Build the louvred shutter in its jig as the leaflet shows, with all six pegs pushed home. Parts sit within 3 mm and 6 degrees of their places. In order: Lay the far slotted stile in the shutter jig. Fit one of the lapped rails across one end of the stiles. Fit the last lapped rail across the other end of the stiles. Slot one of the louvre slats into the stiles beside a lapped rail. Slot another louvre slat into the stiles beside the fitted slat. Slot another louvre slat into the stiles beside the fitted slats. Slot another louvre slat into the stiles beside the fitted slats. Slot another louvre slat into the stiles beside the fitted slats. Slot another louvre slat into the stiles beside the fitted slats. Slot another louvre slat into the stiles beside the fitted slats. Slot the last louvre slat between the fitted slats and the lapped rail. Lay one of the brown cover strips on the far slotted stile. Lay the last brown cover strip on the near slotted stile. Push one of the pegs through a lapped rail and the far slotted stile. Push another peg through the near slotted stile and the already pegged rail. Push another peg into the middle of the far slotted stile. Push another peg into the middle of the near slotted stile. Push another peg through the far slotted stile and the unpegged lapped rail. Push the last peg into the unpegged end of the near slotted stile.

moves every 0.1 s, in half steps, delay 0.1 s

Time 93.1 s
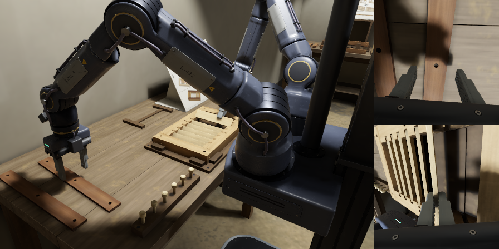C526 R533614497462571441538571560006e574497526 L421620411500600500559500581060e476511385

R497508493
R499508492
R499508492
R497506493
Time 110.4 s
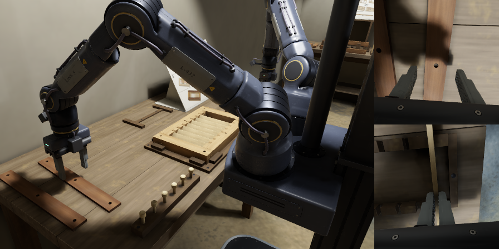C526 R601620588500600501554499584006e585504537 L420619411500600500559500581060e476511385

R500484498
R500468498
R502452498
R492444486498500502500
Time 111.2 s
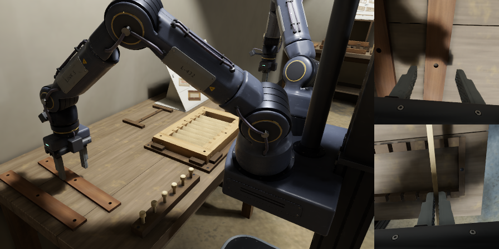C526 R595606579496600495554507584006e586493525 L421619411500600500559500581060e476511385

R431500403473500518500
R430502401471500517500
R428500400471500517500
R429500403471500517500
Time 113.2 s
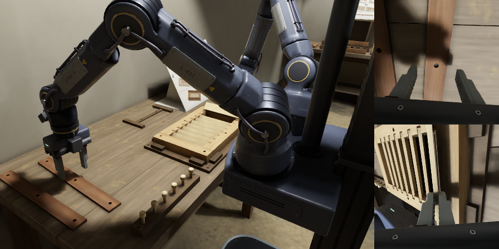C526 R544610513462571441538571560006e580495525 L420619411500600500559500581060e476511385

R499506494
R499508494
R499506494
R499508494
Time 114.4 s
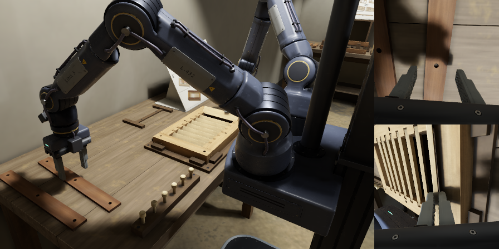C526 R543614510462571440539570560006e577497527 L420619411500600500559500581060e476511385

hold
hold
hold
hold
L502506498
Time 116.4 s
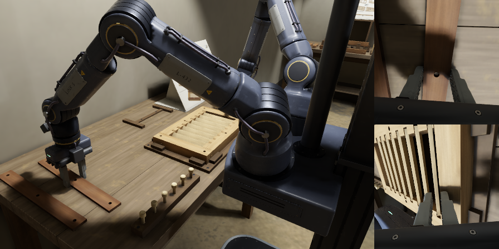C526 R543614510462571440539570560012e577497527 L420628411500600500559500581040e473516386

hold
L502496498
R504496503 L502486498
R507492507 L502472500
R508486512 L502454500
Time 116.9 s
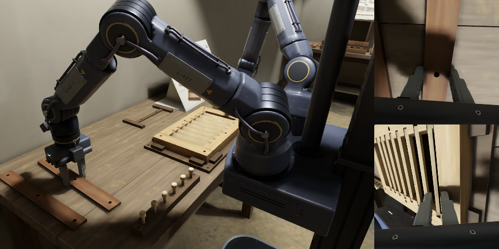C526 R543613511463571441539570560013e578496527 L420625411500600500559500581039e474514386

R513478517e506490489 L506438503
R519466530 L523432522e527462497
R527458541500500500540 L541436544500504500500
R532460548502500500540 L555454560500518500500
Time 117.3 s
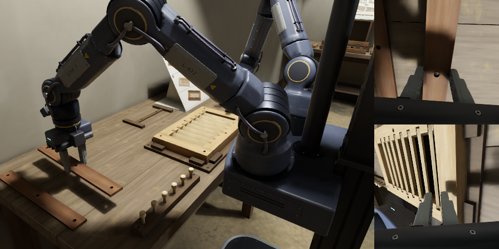C526 R547607517462571441539570560013e581493524 L424612415499600500560500580039e480506385

R532466548507500497540 L560474565500532500500
R527474543516500491540 L561488567500540500500
R525480541527498484537 L563494570500540498500
R528486539532498481500 L563496570500540498500
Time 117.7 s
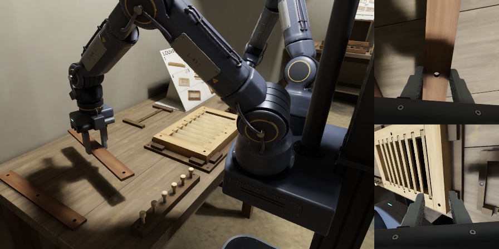C526 R553601526467579449543561567051e587488518 L437609429500600500578500563039e484501389

R527488541532500479500 L565498572500540500500
R527488541532500479500 L565498572500540500500
R527488541532500481500 L565498568500538500500
R529488542532500481500 L563498568500540500500
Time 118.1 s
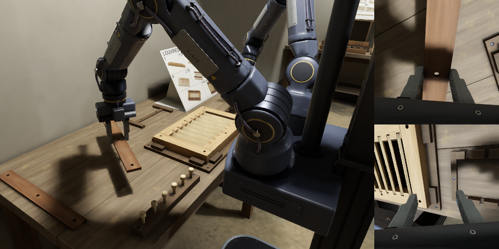C526 R559599535480593468550537578059e593483510 L450609444500600500593500538039e486500395

R529488544532500481500 L563498570500540500500
R529488544532500479500 L563500570500540500500
R527488543532500479500 L565500570500540500500
R524488537527500484500 L563498570502538500500
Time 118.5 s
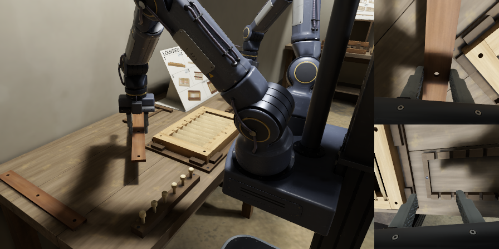C526 R565597544494599490554512584059e597481505 L463609458500600499599500510039e487500403

R519488530522500488500 L565498570502538498500
R511494516514500492500 L565498570500540500500
L563500568500540500500e498516546
R502500498 L563500570500540500500
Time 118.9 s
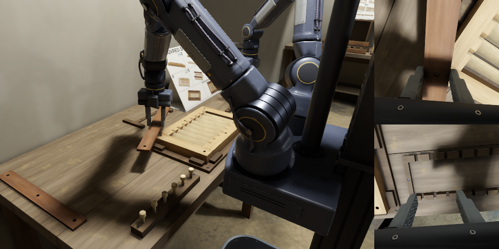C526 R567595549500600500554500584059e598480503 L477609473500600500598500481039e487502412

R502498498 L563500570502538500500
L563500570502538500500
L563502568500538500500
L560508567500532500500
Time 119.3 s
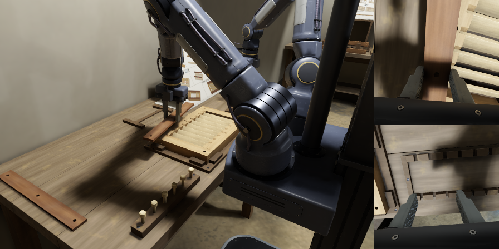C526 R567595549500600500554500584059e598480503 L490610487500600500589500455039e489505423

L558514563500522500500
L541518544502510500500
L525520522502504500500
L509514508
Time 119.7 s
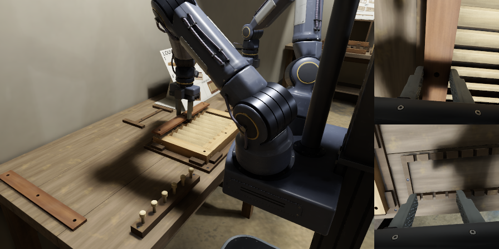C526 R567595549500600500554500584059e598480503 L499613497499600500584500446039e492509433

hold
hold
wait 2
L499498496
L497498493
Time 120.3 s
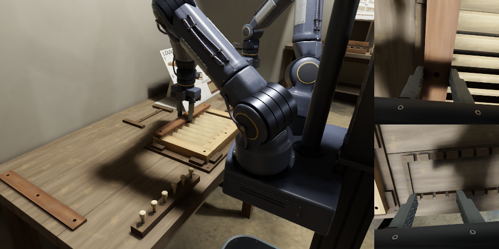C526 R567595549500600500554500584059e598480503 L499614497500600500584500446039e492510434

hold
hold
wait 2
L502502498
L502506498
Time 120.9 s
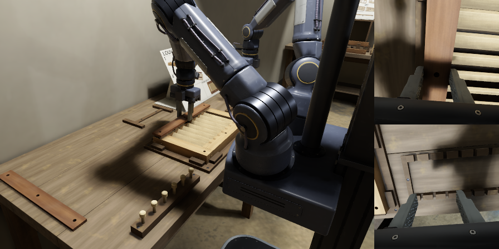C526 R567595549500600500554500584059e598480503 L499614497500600500584500446039e492510433

L502510498
L502510498
hold
hold
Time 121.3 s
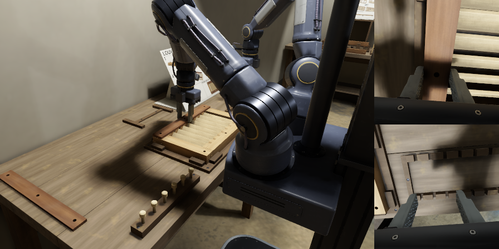C526 R567595549500600500554500584059e598480503 L499616497500600500584500446039e491511434

L500500498498500500510
hold
L500500498500500500500
hold
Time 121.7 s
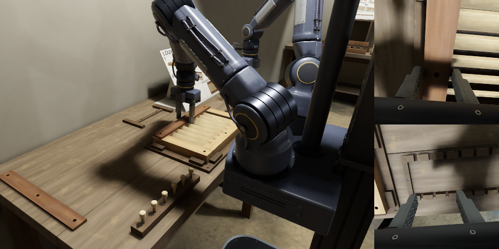C526 R567595549500600500554500584059e598480503 L499616497500600500584500446049e491511435

hold
L500494498
L500488498
L500480498
L497476493500500500511
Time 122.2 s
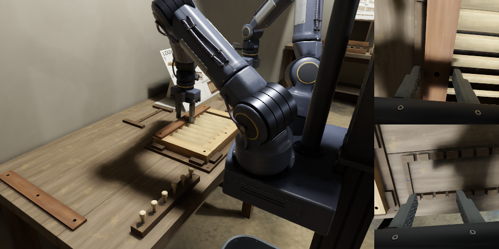C526 R567595549500600500554500584059e598480503 L499615497500600500584500446049e492510434

L482472477
L463472455500496500500
L442478433500484500500
L432488421500470500500
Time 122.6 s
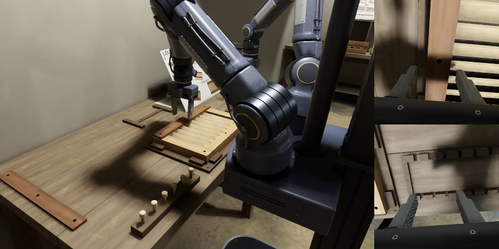C526 R567595549500600500554500584059e598480503 L494610491500600500585500448060e490506425

L425494414500462500500
L427498416500460500500
L425498414500460500500e485492434
L425498414500460500500
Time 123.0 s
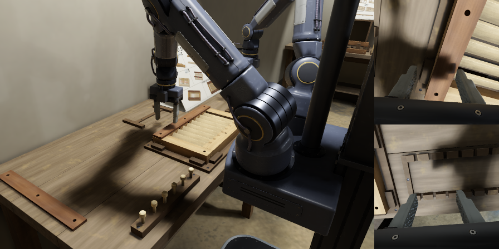C526 R567595549500600500554500584059e598480503 L478609475500600500596500472060e487502412

L425498414500460500500
L425498416500462500500
L425500416500462500500
L425500416500460500500
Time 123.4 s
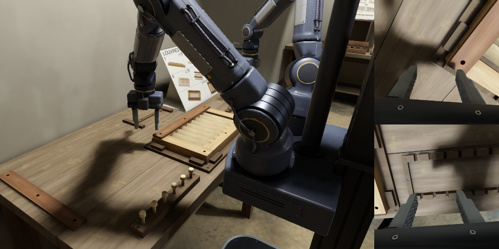C526 R567595549500600500554500584059e598481503 L462609458500600500600500500060e485501400

L427498418500460500500
L427498416500462500500
L427498416500462502500
L425500414500460502500
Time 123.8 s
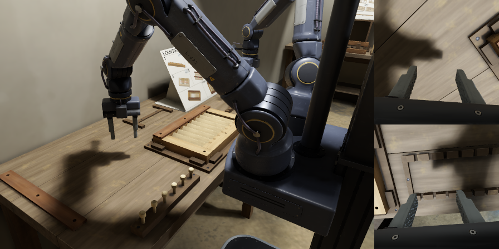C526 R567595549500600500554500584059e598481503 L446609441501600500596499528060e484501391

L425498414498460500500
L425498416498462500500
L427498418500462500500
L429500419500462502500
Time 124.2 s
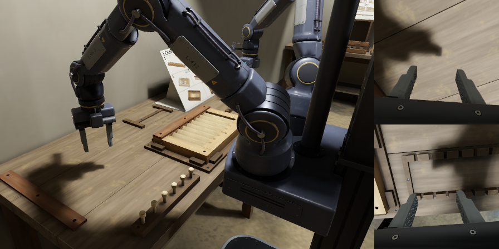C526 R567595549500600500554500584059e598481503 L430608424500600500585500553060e481504386

L425502414500460502500
L425502416500460500500
L425506416500460500500
L430512421500464502500
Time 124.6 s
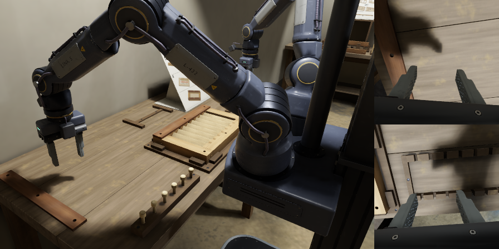C526 R567595548500600500554500584059e598481503 L414609407501600500566499575060e476511382

L437530428500476502500
L451544441500490502500
L473544467
L490534488
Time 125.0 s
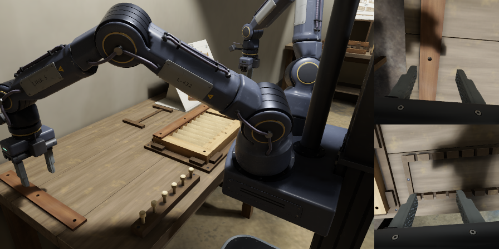C526 R567595548500600500554500584059e598481503 L402616393500600500554500584060e470522380

L500518500500500500500
hold
hold
hold
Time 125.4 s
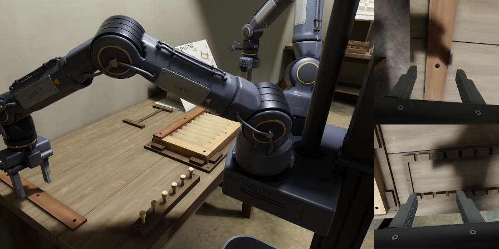C526 R567595548500600500554500584059e598480503 L401620393500600500554500584060e469524380

hold
hold
L504496503
hold
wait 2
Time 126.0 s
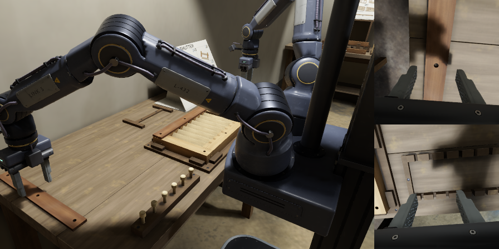C526 R567595548500600500554500584059e598480503 L402619393500600500554500584060e469523380

L502506500
L502514500
L500528498
L500534498e489524494
L502532500
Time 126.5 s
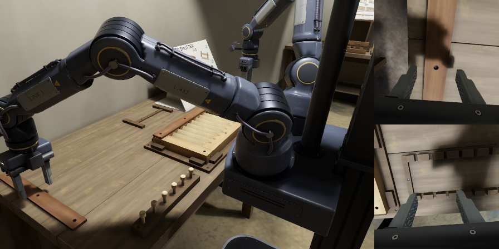C526 R567595548500600500554500584059e598480503 L402624393500600500554500584060e468526380

L502520500
L502510500
hold
hold
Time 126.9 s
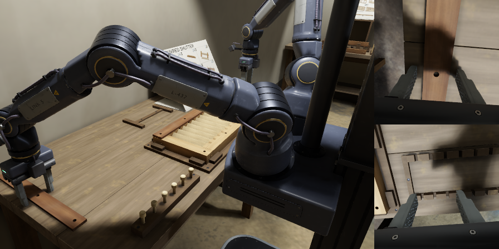C526 R567595548500600500554500584059e598480503 L401628393500600500554500584060e467528380

L502498500500500502467
hold
L502496498500500500500
hold
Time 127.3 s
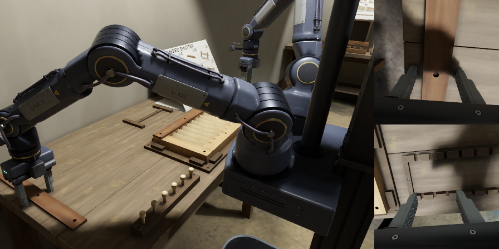C526 R567595548500600500554500584059e598480503 L402628393500600500554500584055e467528380

hold
hold
hold
L502488500
L502474500
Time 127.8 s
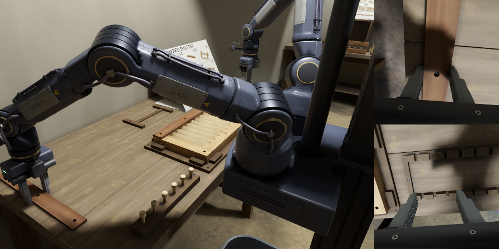C526 R567595548500600500554500584059e598480503 L402627393500600500554500584039e467528379

L502452500
L506438503
L526430515
L553436531500504500500
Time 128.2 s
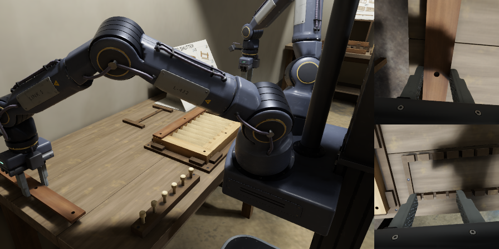C526 R567595548500600500554500584059e598480503 L402618394500600500554500584039e471520379

L575452545500516500500
L590470554500528500500
L596486557500534498500
L598494557500534498500
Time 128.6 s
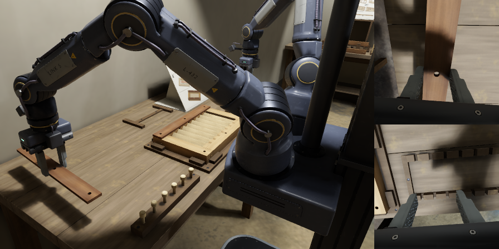C526 R567595548500600500554500584059e598480503 L418609403499600500565501576039e480506380

L598496557500534498500
L598498557500536500500
L596498557500536500500
L598498557500536500500
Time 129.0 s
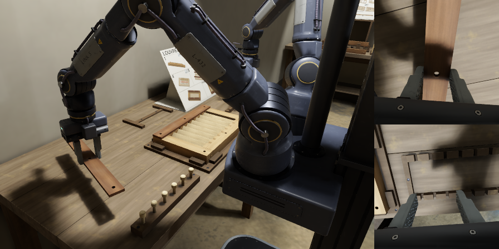C526 R567595549500600500554500584059e598480503 L438609415500600500582500557039e488498382

L598498557500534498500
L596498555500534498500
L598498557500536500500
L598498557500536500500
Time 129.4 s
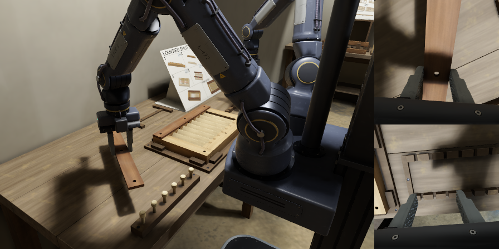C526 R567595549500600500554500584059e598480503 L458609426500600500594500535039e493493385

L598498557500534500500e511492520
L596498557500534498500e508494524
L594498555500534498500
L596498557500534498500
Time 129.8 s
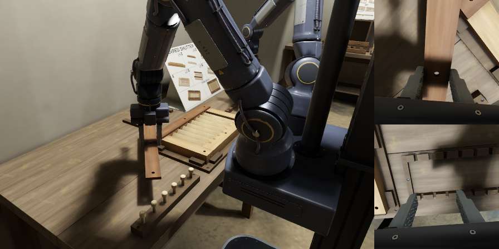C526 R567595549500600500554500584059e598480503 L478609438500600500599500511039e495491390

L598500557500534500500
L596500557500536500500
L598498555502536500500
L596498555502534498500
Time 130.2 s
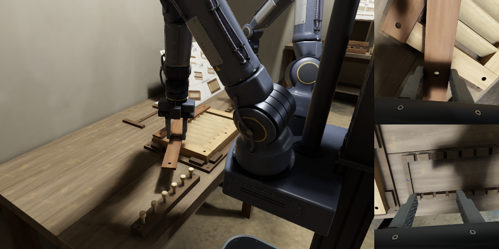C526 R567595549500600500554500584059e598480503 L497609450500600499599500485039e497491401

L596498555500534498500
L596500557500536498500
L596502557500536500500
L594504555500532500500
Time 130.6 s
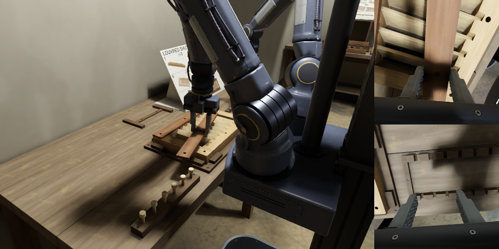C526 R567595549500600500554500584059e598480503 L517609462500600500592500461039e501492415

L589508552500526500500
L579514546502518498500
L554520530
L528520515
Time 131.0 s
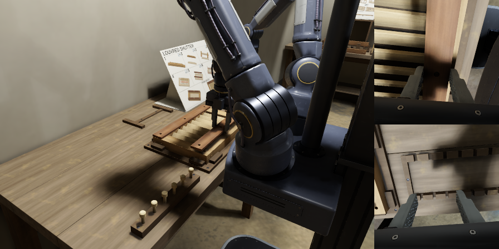C526 R567595549500600500554500584059e598480503 L535612472500600500584500446039e506495429

L510512504
L502504498500500500500
hold
hold
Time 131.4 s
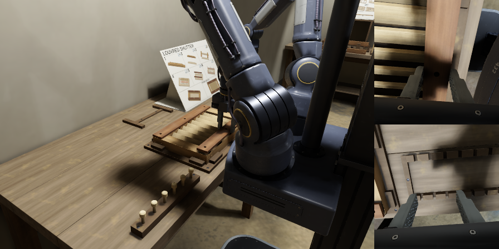C526 R567595549500600500554500584059e598480503 L537614473500600500584500446039e507496431

hold
hold
L499500496
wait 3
L501500496
L501504496e491506503
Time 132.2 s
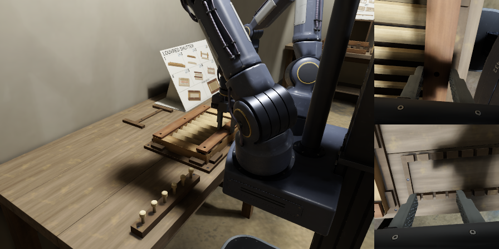C526 R567595549500600500554500584059e598480503 L537614473500600500584500446039e507496431

L501506496e493508505
L500508498
L502508498
hold
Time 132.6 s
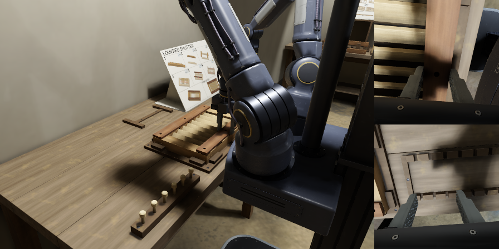C526 R567595549500600500554500584059e598480503 L537616473500600500584500446039e506497433

hold
L500500498500500500510
hold
hold
hold
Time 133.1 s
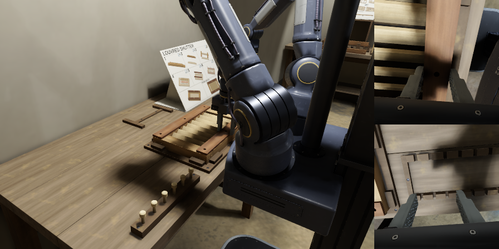C526 R567595549500600500554500584059e598480503 L537616473500600500584500446049e506497433

hold
L501494496
L501488496
L500482498
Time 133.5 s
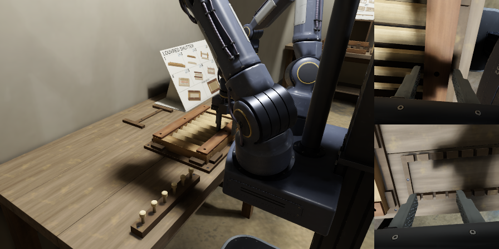C526 R567595549500600500554500584059e598480503 L537615472500600500584500446049e506497432

L499476494500500500481
L488474474
L475476447
L461484420
